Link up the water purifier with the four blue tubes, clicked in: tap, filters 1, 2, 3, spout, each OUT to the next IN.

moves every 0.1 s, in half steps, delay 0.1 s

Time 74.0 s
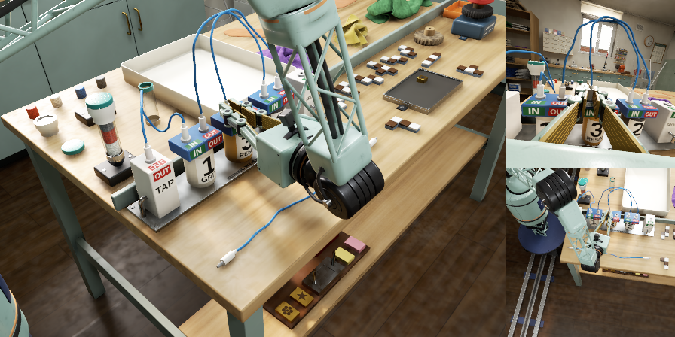C537 R484619465439503579579500561013e490507394

hold
hold
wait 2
R509500487500502500500
R518500473498506498500
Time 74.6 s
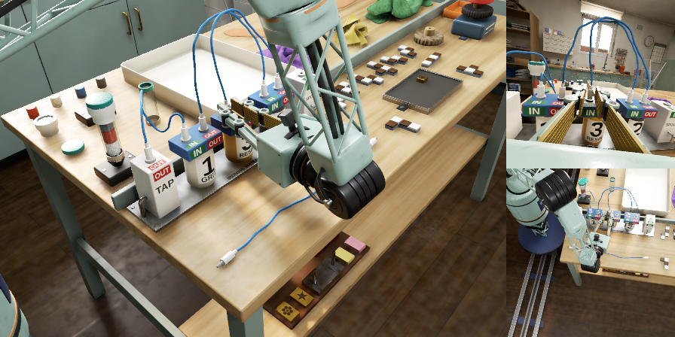C537 R484618465439503579579500561023e490507394

R525498454480504497500
R525496444460502498500
R519494445446502497500
R513496449442502495500
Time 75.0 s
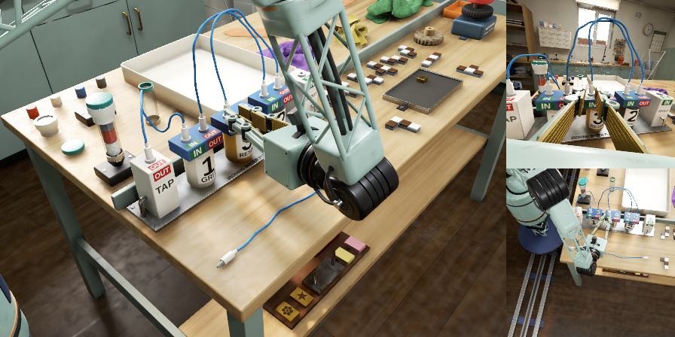C537 R489618456442514580581508558023e487500387

R507496454440504495500
R507500452438508496500
R503500450440510493500
R501502450440514493500
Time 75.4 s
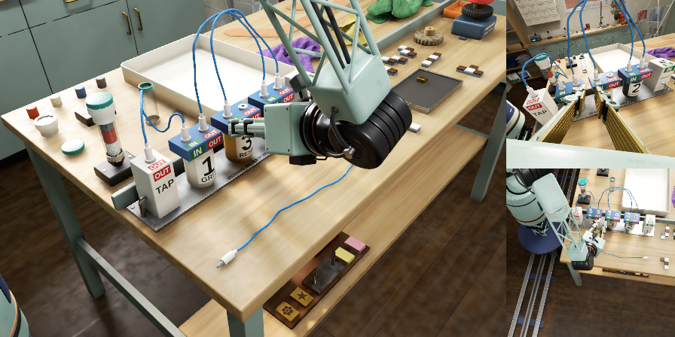C537 R491618445446547569584530546023e473479385

R499504448441518491500
R497504446441520491500
R495506444443522489500
R493510446445524487500
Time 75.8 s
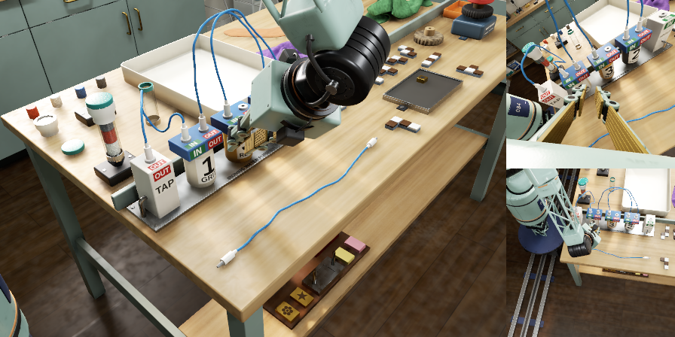C537 R491619433457574551590540518023e457461387

R489512443447528485500
R489514441449532483500
R488518439453534481500
R486522439457536478500
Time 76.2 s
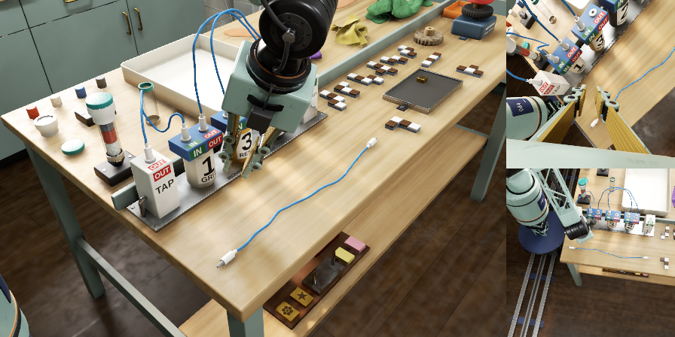C537 R489621420473592528593532484023e442449391

R486526439463538476500
R486530439469538476500
R485536443475536479500
R487542445481534483500
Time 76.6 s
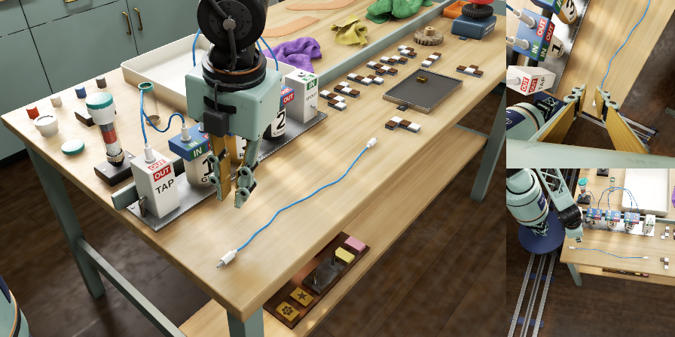C537 R486627407494599509587510452023e432442392

R489544453487526491500
R492540464494514500500
R497528478496506504500
R497516488
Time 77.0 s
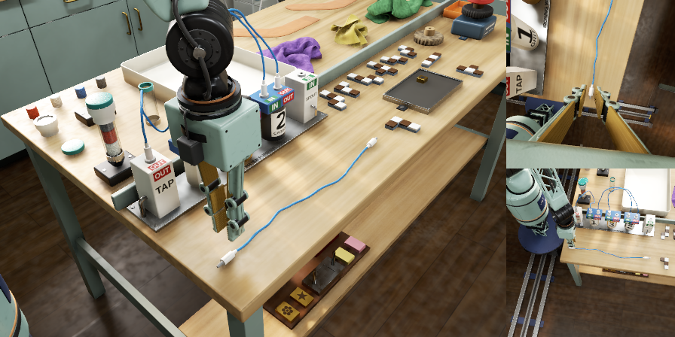C537 R484636397501600501576500435023e435444391

hold
hold
R500500500
hold
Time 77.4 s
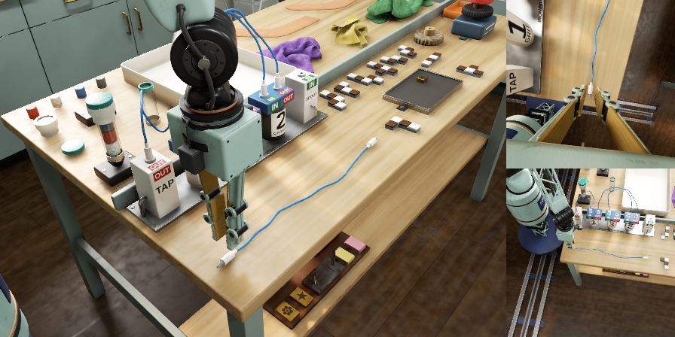C537 R484638395500600500576500435023e437445391

hold
R500508500
R500516500
R502532498
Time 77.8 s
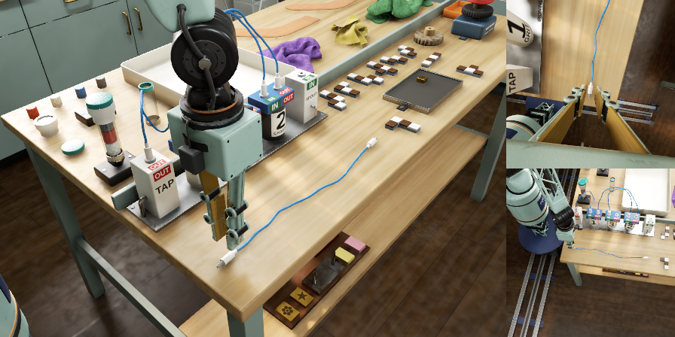C537 R484639395500600500576500435023e437446391

R500544498
R502546500
R500538500
R500524500
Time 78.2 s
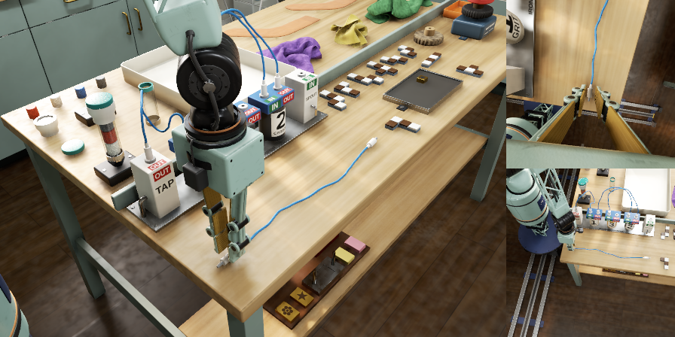C537 R484647395500600500576500435023e445451391

R500512500
R500504500
hold
hold
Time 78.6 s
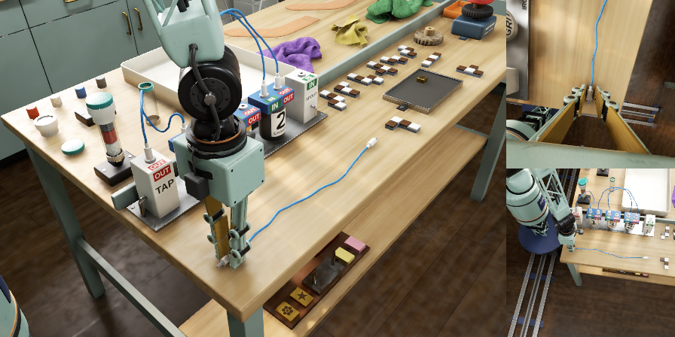C537 R484651395500600500576500435023e448454392

R500502500500500500490
R500502500500500500490
R500502500500500500490
hold
R498500500500500500493
R498500500500500500493
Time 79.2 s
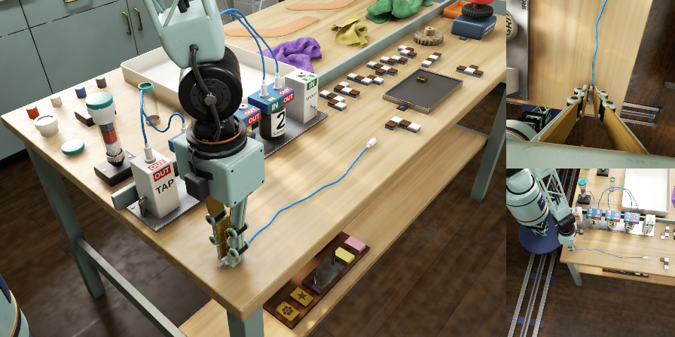C537 R484651395500600500576500435013e448454392

R500500500500500500493
hold
hold
hold
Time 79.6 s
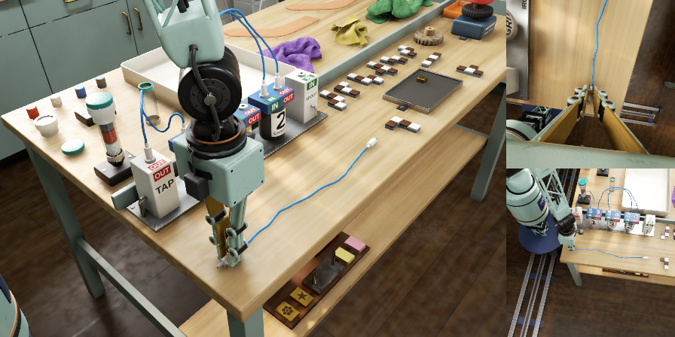C537 R484651395500600500576500435011e448454392

R500486500
R500470502502498500500
R500458504508494500500
R500458506514490501500
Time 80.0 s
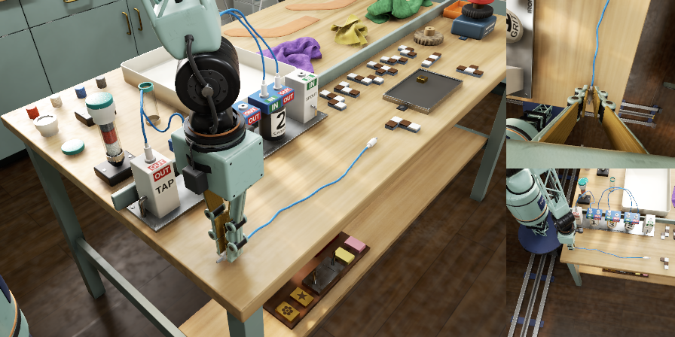C537 R484646395500600501577500436011e445451391

R500458506518488503500
R503462510522486503500
R505460514526484503500
R507456522532480502500
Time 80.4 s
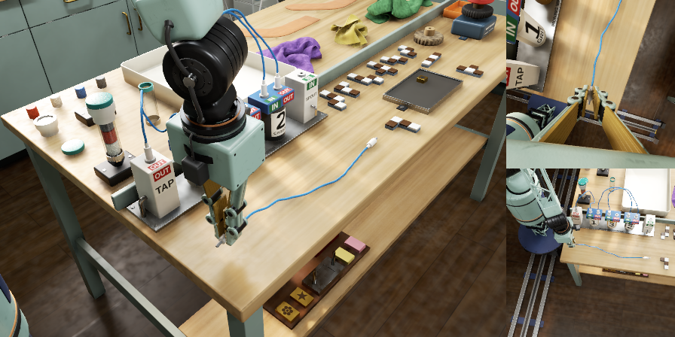C537 R484637397499599514583509444011e438446385

R510450529536478504500
R512446541542474504500
R515446553548470503500
R518450561552468503500
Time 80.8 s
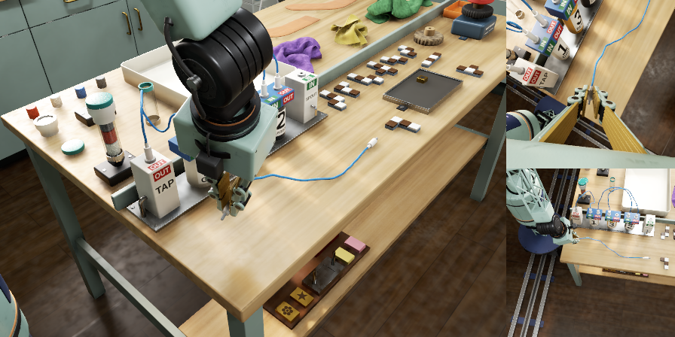C537 R486626405492592538591523464011e436444377

R520456565554468505500
R518462569554468505500
R518468573554468505500
R518474577554470503500
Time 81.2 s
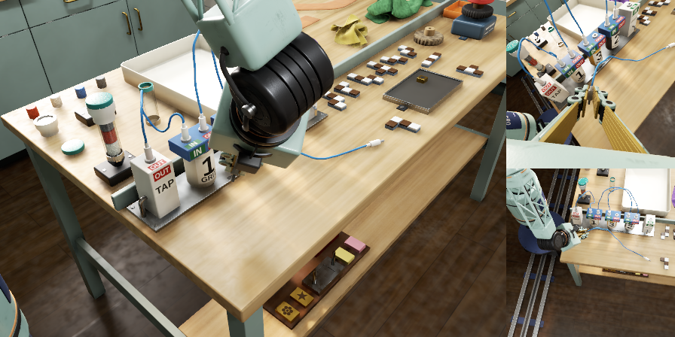C537 R490617419477574563595532498011e446452372

R517480579554470505500
R515484581554470505500
R515488583554470505500
R513490583554470505500
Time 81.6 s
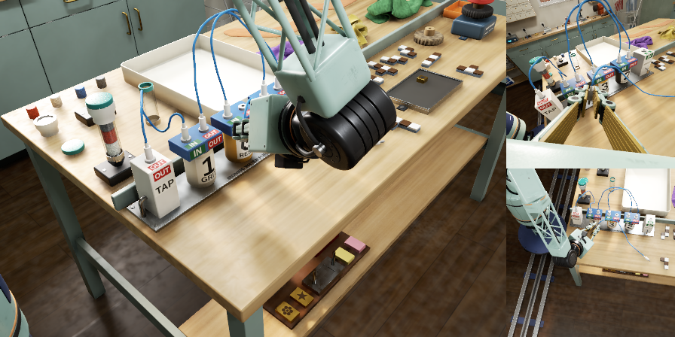C537 R493612437457548577590529532011e464469374

R511494586554470505500
R507500588552470507500
R505504590552472507500
R499508586546476507500
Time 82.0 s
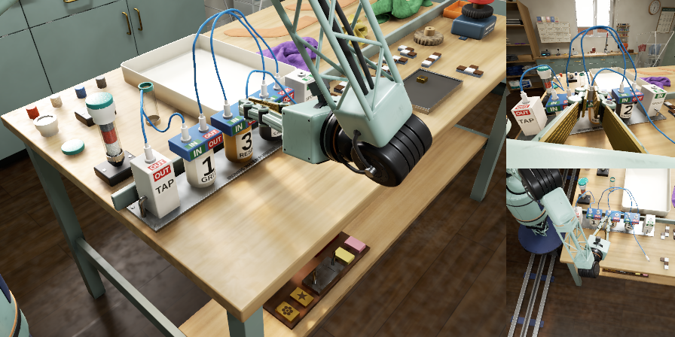C537 R495610455437519575577514562011e482492386

R493510583540480506500
R486510569526490505500
R485512555510498503500
R488508533
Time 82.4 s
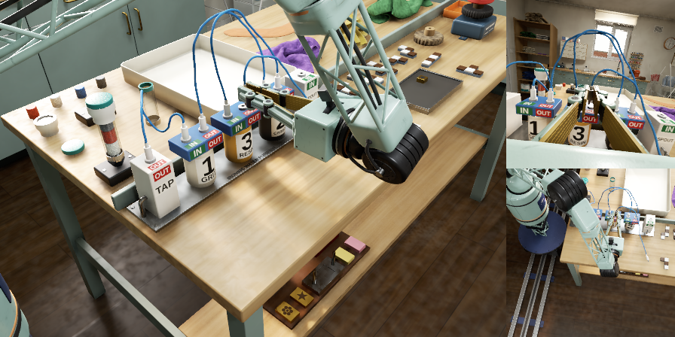C537 R494612471426500567567500574011e492513404

R493506516
R496502504
hold
hold
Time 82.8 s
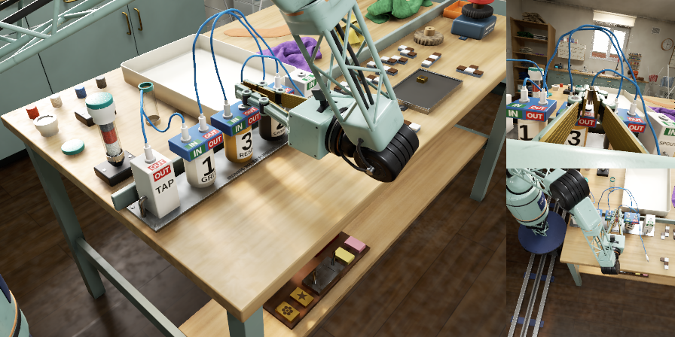C537 R492613475427499568568500573011e492514407

R502504500
R500506500
R500510500
R500512500
